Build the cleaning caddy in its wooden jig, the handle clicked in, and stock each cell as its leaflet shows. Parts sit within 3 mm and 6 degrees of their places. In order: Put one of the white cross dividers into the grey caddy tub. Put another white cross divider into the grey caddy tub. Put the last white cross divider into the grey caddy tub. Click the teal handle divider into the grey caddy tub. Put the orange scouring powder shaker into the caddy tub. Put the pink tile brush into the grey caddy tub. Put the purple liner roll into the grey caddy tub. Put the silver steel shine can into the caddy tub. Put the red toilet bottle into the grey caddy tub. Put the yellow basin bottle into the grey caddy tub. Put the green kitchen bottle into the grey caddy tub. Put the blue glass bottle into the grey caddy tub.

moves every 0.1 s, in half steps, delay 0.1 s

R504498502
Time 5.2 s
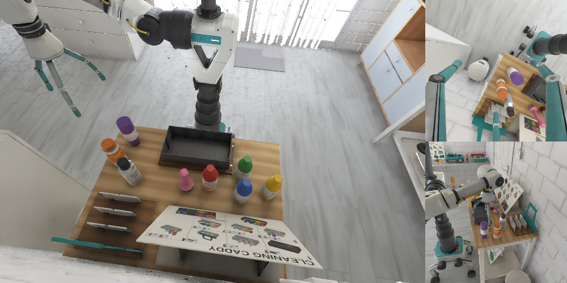C558 R393626375500600500598500482175t500404700i583548700m417548700e364568458

B499499503
B496496510
B492492520
B488487531
B484482541
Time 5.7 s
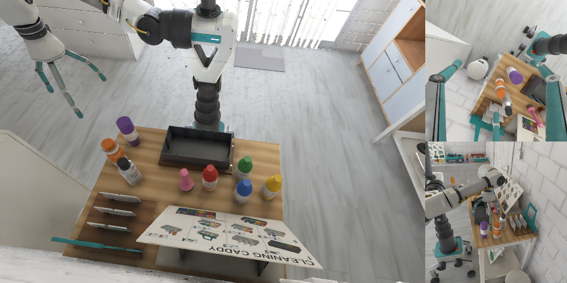C558 R395626373500600500599500487175t500404700i583548700m417548700e361568454

B481478550
B478475559
B476472566
B473469573
B471467578
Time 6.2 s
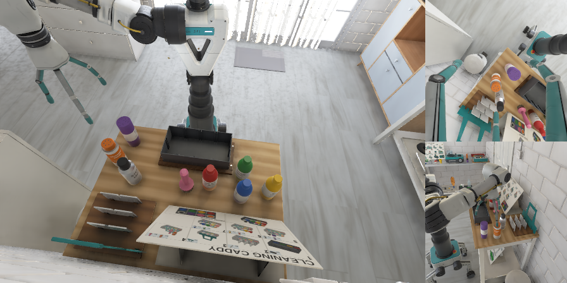C558 R402626364500600500599500511175t500404700i583548700m417548700e351569437

B470465582
B470464584
B469463586
B469463586
B469463584
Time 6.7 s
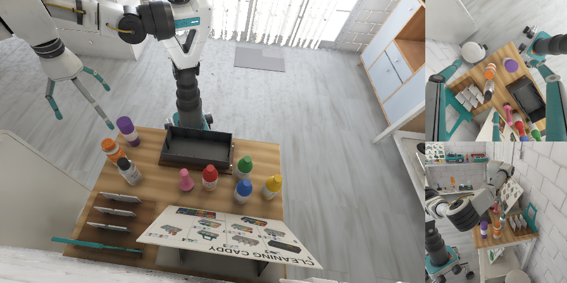C558 R414626356500600500593500537175t500404700i583548700m417548700e345568410

B471465581
B472467577
B474470572
R503496503 B476473565
B479476557
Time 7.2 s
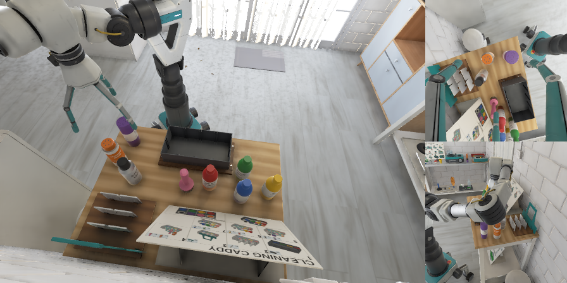C558 R427626351500600500580500561175t500404700i583548700m417548700e346568386

B482479548
B485483539
B489488529
B493493518
B497497508
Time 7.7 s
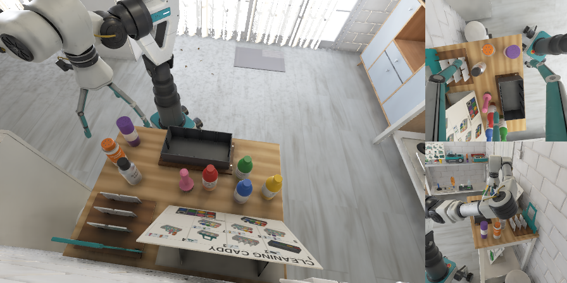C558 R433626350500600500571500570175t500404700i583548700m417548700e349568374

hold
hold
hold
hold
hold
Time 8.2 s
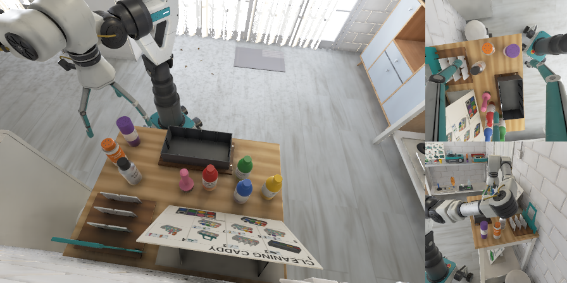C558 R434626350500600500571500570175t500404700i583548700m417548700e349568374

R496510485500494500500t500505500i495497500m505497500
R492522464500486500500t500511500i491495500m509495500
R486542434500476500500t500512500i490494500m510494500
R482556410500468500500t500511500i491495500m509495500
R479566396498462499500t500511500i490495500m510495500
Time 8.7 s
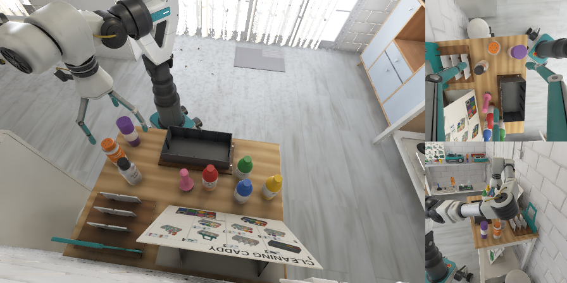C558 R432631342500600501563499577151t500418700i571541700m429541700e349572371

R478570389498460499500t500511500i491495500m509495500
R477574386497458501500t500511500i491494500m509494500
R476580388497458501500t500511500i491494500m509494500
R478586393497458501500t500511500i490494500m510494500
R481594403498458499500t500511500i490495500m510495500
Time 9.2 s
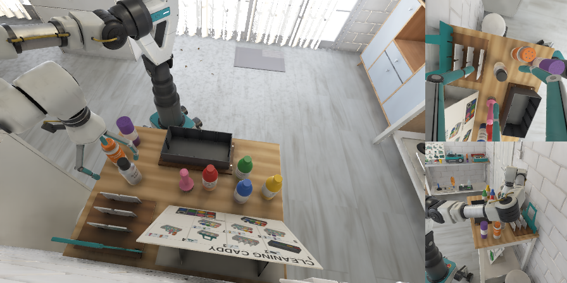C558 R427647319500600501539499592114t500438700i555531700m445532700e352578366

R485604418496460498500t500511500i490495500m510495500
R487608437496462498500t500511500i490494500m510494500
R491598461496470498500t500512500i490494500m510494500
R495578482498478499500t500512500i490494500m510494500
R498548495t500512500i490494500m510494500
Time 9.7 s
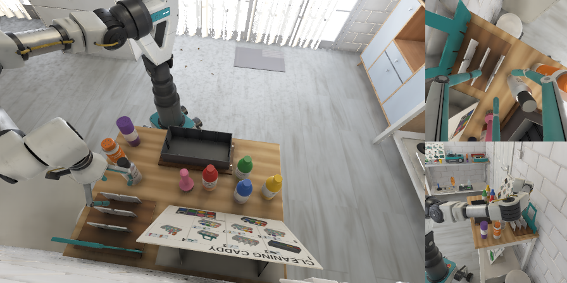C558 R425667306500600501515499599075t500457700i539522700m461522700e356583362

Rt500512500i489494500m511494500
Rt500513500i489494500m511494500
Rt500513500i489494500m511494500
Rt500513500i489494500m511494500
Rt500506500i489494500m511494500
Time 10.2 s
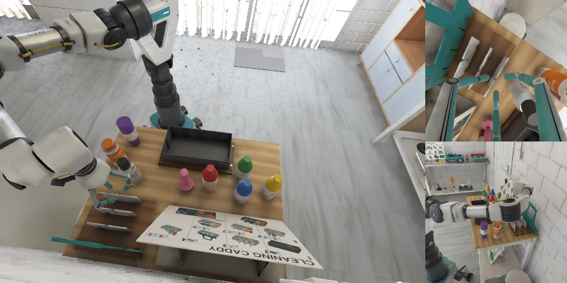C558 R425671306500600501513499599034t500479700i521512700m479512700e356584361

Rt500505500i495497500m505497500
Rt500503499i498499499m502499499
Rt500508498i493496497m507496497
Rt500500499i499499500m501499500
R500494504t500498501
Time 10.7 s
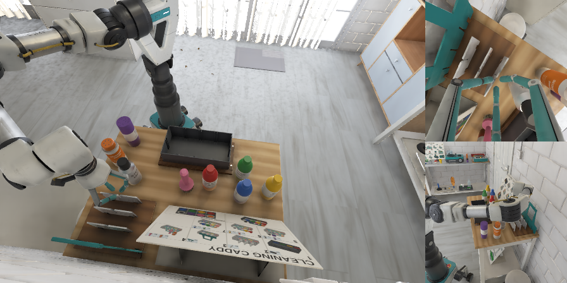C558 R425671306500600500513499599017t500486699i513508699m487508699e356584361

R501494507
hold
hold
hold
R498512504
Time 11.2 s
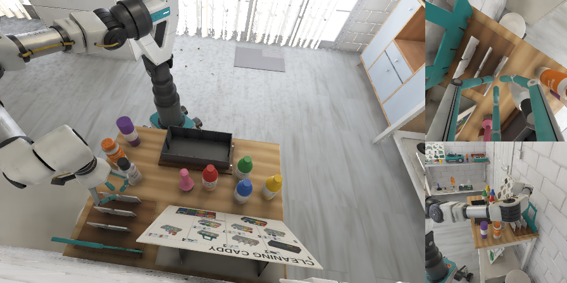C558 R425670306500600500513500599020t500484700i514508699m486508699e356584362

R498528504497500501500e500516496
R498540504e503518493
R501540503t500503500i498499500m502499500e503518493
R501532503t500506500i496498500m504498500
R501522503i496497500m504497500
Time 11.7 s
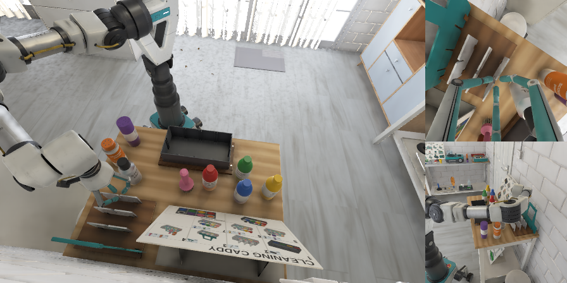C558 R425677306500600500513500599015t500487700i512507700m488507700e356586361

Rt500506500i496497500m504497500
Rt500506500i496498500m504497500
Rt500501500i495498500m505498500
Ri495497500m500500499
Ri495496499m499500499
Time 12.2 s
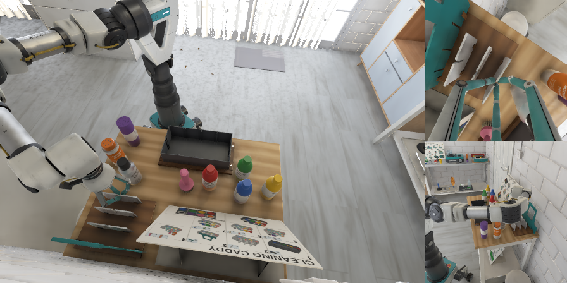C558 R425679306500600499513501599005t500490700i506505700m493505700e356587361

Rt500505498i497497498m504497498
Rt500511496i490493495m512492496
Rt500517493i483489491m519488492
R500486504t500518493i480487490m519488492
R500464504
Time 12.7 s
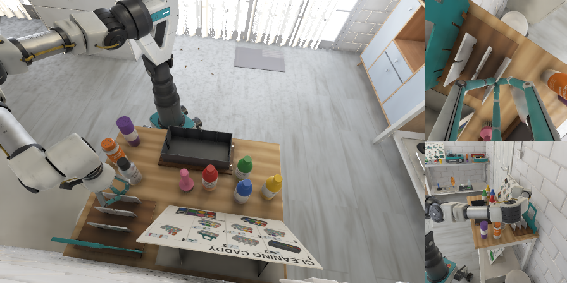C558 R425679306500600499513501599000t500493699i504504699m496504698e356587361

R504434506500492500500m517488492
R510404511501478498500
R526388521503466499500
R545388532503456499500
R566400543503452499500
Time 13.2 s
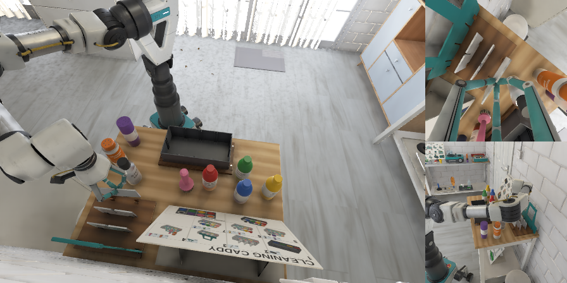C558 R428662308501600500498500600000t500493699i504504699m496504699e356581362

R583414554503450499500
R593428560503448499500
R598440565502448496500e553452489
R603452567502448496500e559458487
R605460568502450496500i482486490m517488491e561462486
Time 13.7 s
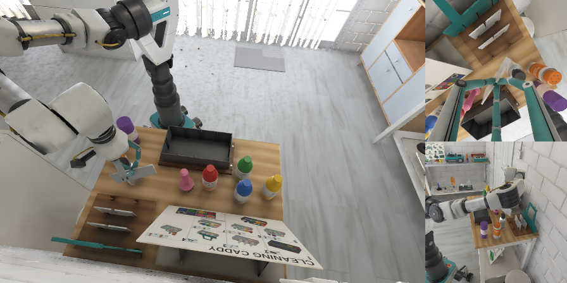C558 R446648319501600502464499593000t500493699i504504699m496504699e367568361

R607466569502450496500
R609470570503450497500
R611474570503450497500
R611478570503450497500
R611482570502448496500
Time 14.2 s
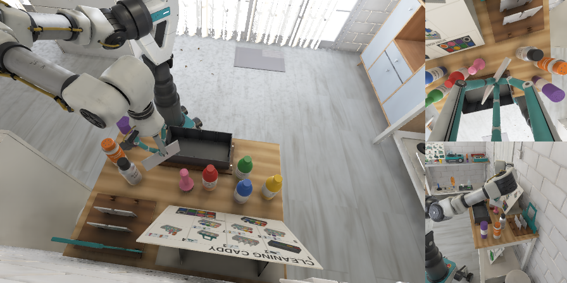C558 R468642333501600504434498575000t500492699i504503699m496503698e383559359

R611484570502448495500e585482488
R611490570502448495500e589488488
R611496570504450495500e591494489
R611506570503450497500e595498490
R608516571502450496500e597514485
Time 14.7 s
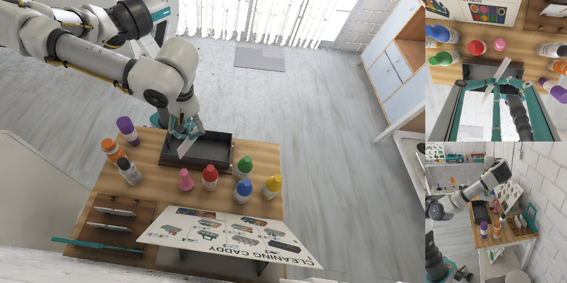C558 R490641346501600506412498547000t500492699i504503699m496503698e402554357

R602534566502450496500e591534478
R588558558502450496500e584546475
R564574543502456496500
R539574525502468496500
R518558515502482496500t501517494i483486491m517487491
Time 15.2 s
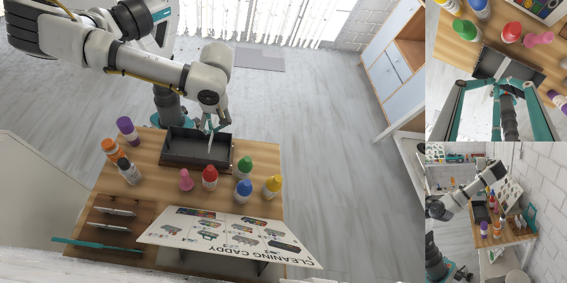C558 R507654357500600508401499515000t500492699i504503699m496503698e419561354

R504534506501492498500
hold
hold
hold
hold
R499502502500500496500
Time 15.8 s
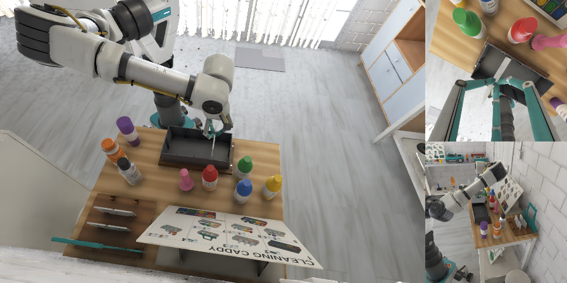C558 R507657357501600508401500513000t500492699i504503699m496503698e420563353

R500504500501500494500
R498508499501500494500
R497512501500500496500
R499516502
R501518503
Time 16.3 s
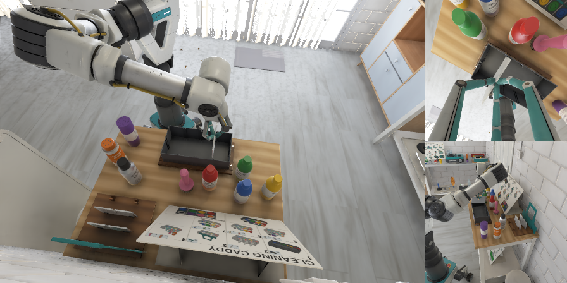C558 R507660356504600509401503513000t500492699i504503699m496503698e418564352

R500518500
R499516497t501517493m516487491
R498516499497500501500t501517493
R501516503496500500500t501517494
R501518512488500501500t501517494m516488492
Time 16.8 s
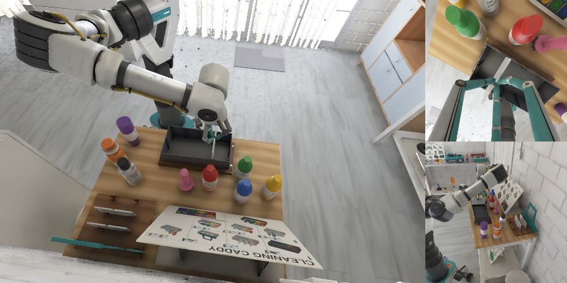C558 R507663356504600508401503513000t500492699i504503699m496503698e419565351

R502518519484500501500t501517494
R501512518486500502500t501517494
Rt501517493m515488492
R499500506496500500500t501517493
Rt501517493
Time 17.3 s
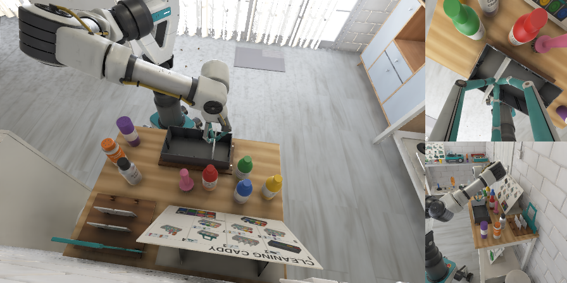C558 R508666357503600500401503513000t500492699i504503699m496503698e421563353

Rt501517493
R501496503t501517493
R501506503t501517493
R502520501t502517493
R502538501t502517493
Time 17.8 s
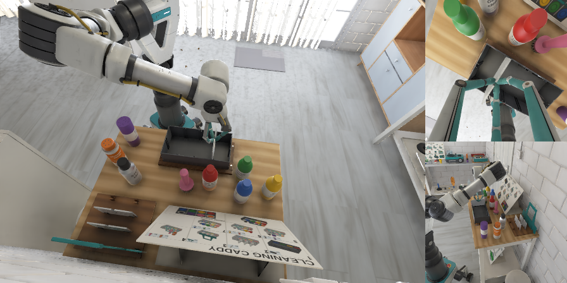C558 R508667357503600500401503513000t500492699i504503699m496503698e422563353

R502552501t502517494e513532486
R501558503t502517494
R500556504t502517493m514488492
R500544504t502517493i483486491
R499530502t502517493
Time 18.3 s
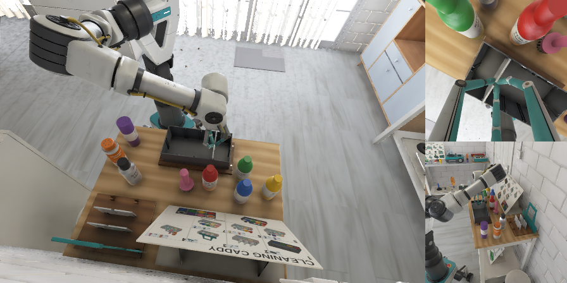C558 R508678357503600500401503513000t500492699i504503699m496503698e424568351

R499518502t501509497i491493496m507494497
Rt500500501i500499500m501500500
Rt500499500i501500500m499500500
Rt500499500i501500500m499500500
Rt500498499i502501499m498500499
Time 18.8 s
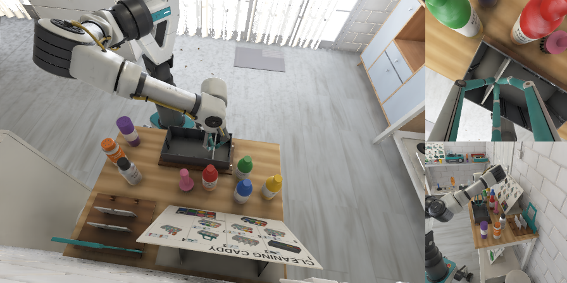C558 R508680357503600500401503513004t500490700i506504699m494504699e425569351

Rt500498500i502501500m498501500
Rt500493500i508504500m492504501
Rt500495500
Ri505502500
hold
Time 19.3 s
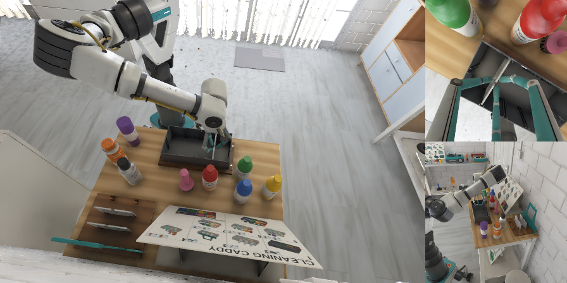C558 R508680357503600500401503513020t500484699i514508699m486508699e425569351

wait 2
R500476504
R497452501500502500500
R487420494500514500500
R471402482500528500500e448468509
R448400465502542501500
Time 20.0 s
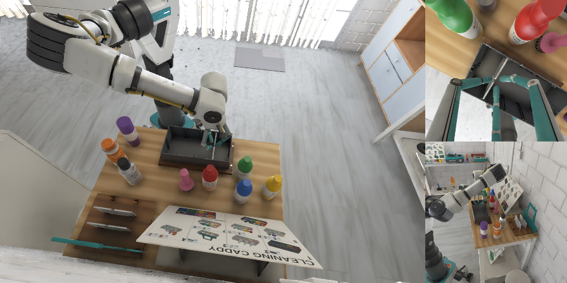C558 R505668355504600500402504521020t500484699i514508699m486508699e421564352

R428412450502548501500
R410432437501550503500
R402446431501550503500
R397460427501550503500e397508504
R396468424501550503500e402516503
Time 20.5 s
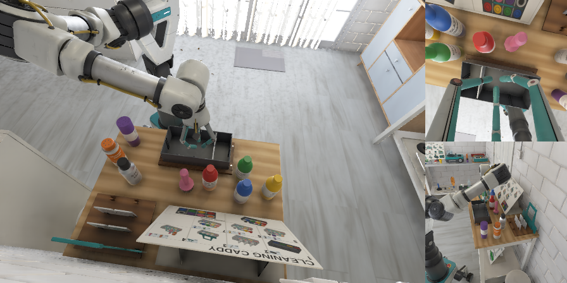C558 R489657343503600500414503550020t500484699i514508699m486508699e401561354

R394476423501550503500e403524504
R393480422501552503500e408522509
R393484422499552502500e413528508
R393486422499552502500e419530509
R393490422499550502500e425534510
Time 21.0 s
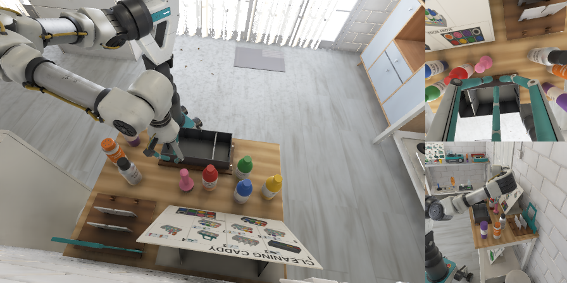C558 R468653327503600500437502577020t500484699i514508699m486508699e382565355

R393494422501550503500e431536510
R393496422501550503500e436538510
R393500422501550503500
R393504422499550502500
R394512425499550502500
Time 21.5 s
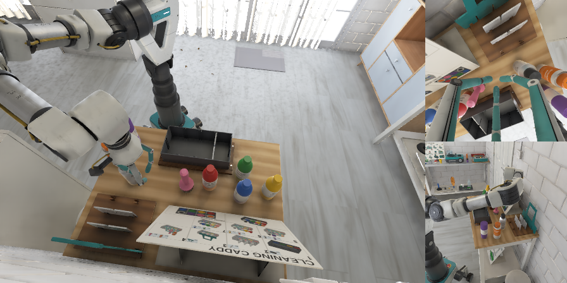C558 R446653311502600500467501594020t500484699i514508699m486508699e369572358

R395522426498550504500
R399534427501550503500
R409554434501550503500
R424570445501548503500e483548494
R448576465499538502500e491542491
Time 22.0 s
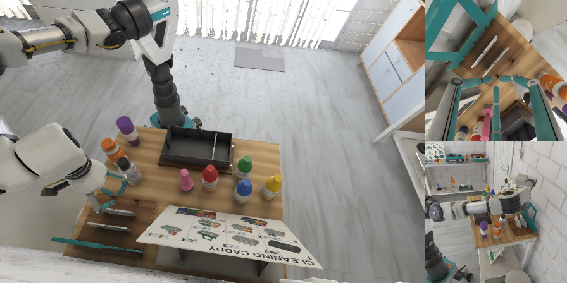C558 R427661296501600501501499600020t500484699i514508699m486508699e362580359

R473568483499526502500
R489544495497514501500
R497522501
hold
hold
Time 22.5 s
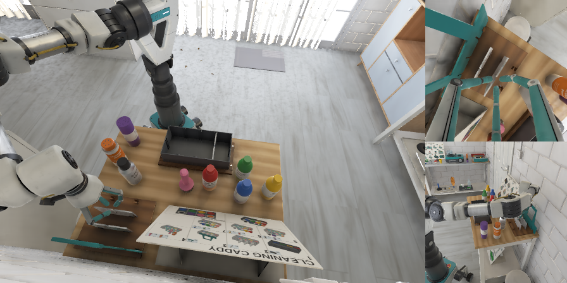C558 R423671294500600500513500599020t500484699i514508699m486508699e361584358

hold
R500510504
R500524504
R500536504
R501536503t500503500i498499500m502498500
R501530503t500505500i496498500m504497500
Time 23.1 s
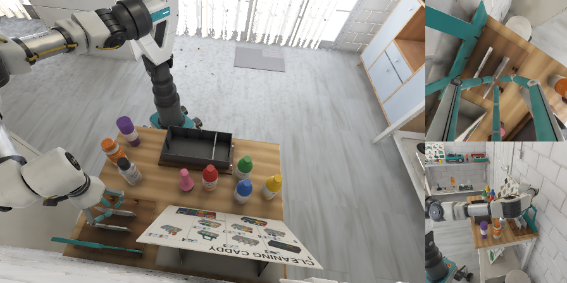C558 R423675293500600500513500599020t500484699i514508699m486508699e362585357

R500522504t500505500
R500512504500500500500t500505500i496498500m504498500
Rt500505500i496498500m504498500
Rt500505500i496498500m504498500
Rt500499500i496497500m500499500
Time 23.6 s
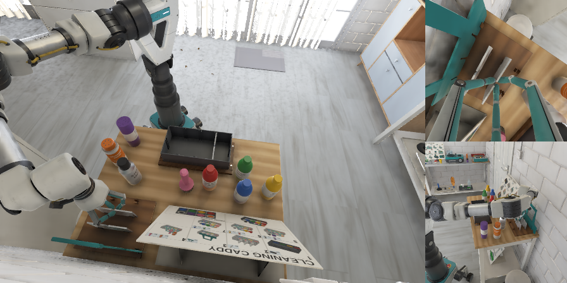C558 R423679294500600500513500599006t500492700i508506700m492505700e362585357

Ri496497500
Ri496496500
Rt500505498i497497498m505497498
Rt500512496i490493494m513493495
R499484502t500517493i483489490m519489491
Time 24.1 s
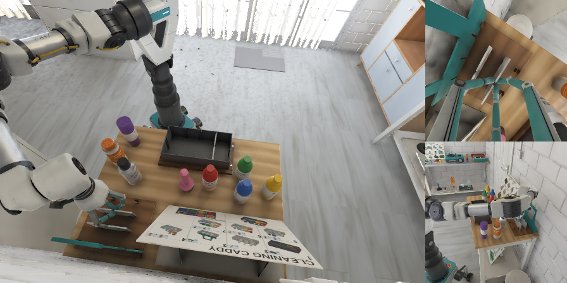C558 R423679294500600500513500599002t500491699i504504699m494504699e362585357

R498462504t500517493i481488490m519488491
R502432505500492500500
R509406513500480500500t500516494
R522390523501466498500
R537390539503456499500
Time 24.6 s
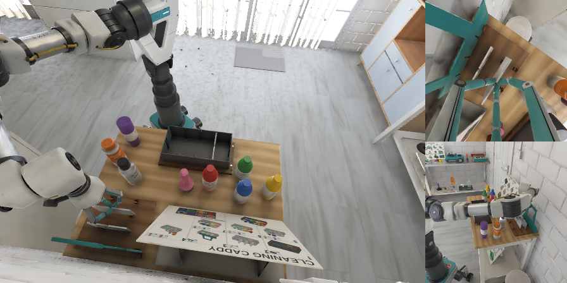C558 R424669294501600500507500600000t500492698i503504698m495504699e361582358

R552400555503452499500e509472504
R564414567503450499500
R573428575503450499500
R580438580503448497500
R586448586503448497500
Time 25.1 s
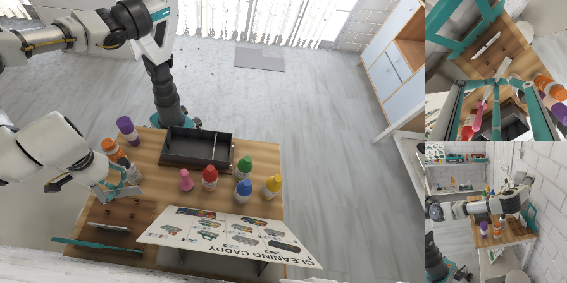C558 R437650307501600502471499596000t500493698i503504698m495504699e364575359

R588458586502448496500
R589464589502450496500
R589470589502450496500
R589474589503450497500e546474490
R591478590503450497500
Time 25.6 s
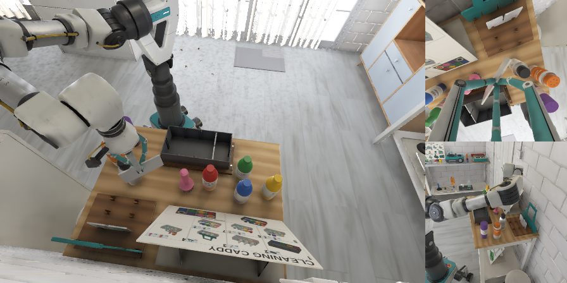C558 R453644322502600503442498581000t500493698i503504698m495504699e372567359

R591480590503450497500
R591484590503450497500
R590488592503450497500
R592496593502448496500
R591506590502448495500e571486489
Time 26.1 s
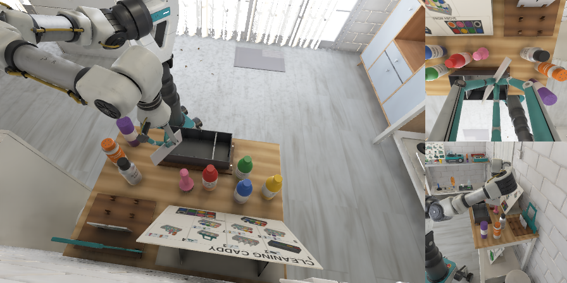C558 R471641340501600506418498557000t500493698i503504698m495504699e386559357

R591516590502448495500e575494486
R583534582504450495500
R571558570503450497500
R552572555503458497500
R531574534502468496500
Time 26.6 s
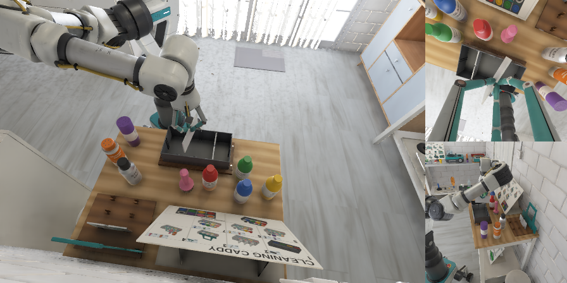C558 R488647356501600508403499524000t500493698i503504698m495504699e401558355

R514558517
hold
R500514504
hold
hold
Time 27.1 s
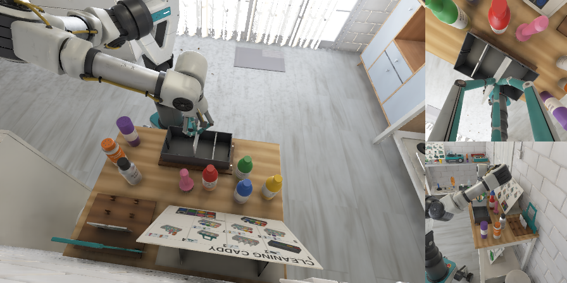C558 R491657359501600509401500514000t500493698i503504698m495504699e404561353

hold
R499508502501498498500
R499516502503496499500
R499524502
R501524503
R500520500
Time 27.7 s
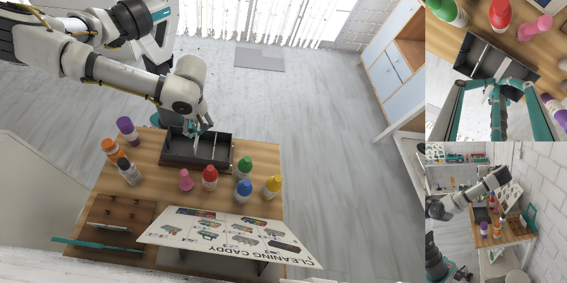C558 R491660358501599510401500512000t500493698i503504698m495504699e404563352

R499516497
R499514497498500499500
R499516502496500500500e502512495
R501518512488500501500
R502518519482500501500
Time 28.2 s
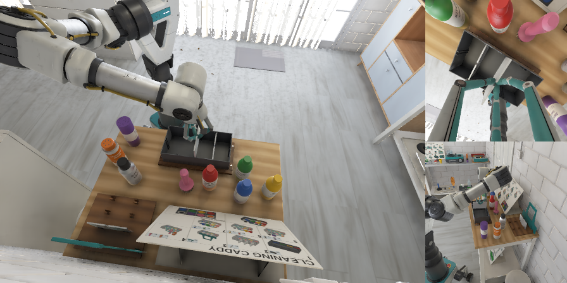C558 R491664358501600509401500512000t500493698i503504698m495504699e405564352

R502512519484500501500
hold
R501500507
hold
hold
